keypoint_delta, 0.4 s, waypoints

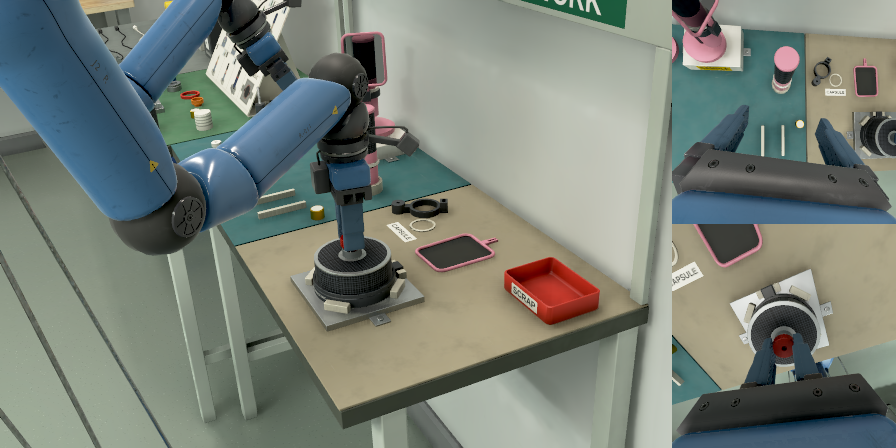R -23 522 972, 0 100 0, 21 0 -98, 27. L -99 411 1287, 48 87 10, 22 -1 -98, 94. Base. Camera 616, -4 46 89, 100 8 0

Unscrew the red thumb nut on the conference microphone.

R499499500473500502530500502 L500500500 B500500500
